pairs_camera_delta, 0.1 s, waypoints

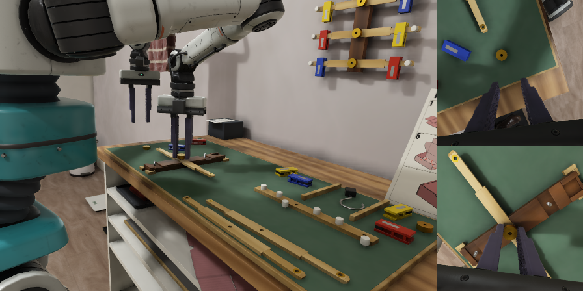R -107 24 875, -4 97 23, 99 7 -12, 24. L -274 -94 1061, -5 97 24, -92 5 -38, 38. Base. Camera 279, 4 -97 -23

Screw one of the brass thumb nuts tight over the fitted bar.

R: position x=+0 y=+1 z=+0 rotation rx=-1.7 ry=+38.6 rz=+9.2 grip=-23 | L: position x=+0 y=+0 z=+0 rotation rx=+0.1 ry=-0.7 rz=-0.2 | base forward=-1 left=+0 turn_left=+0.0
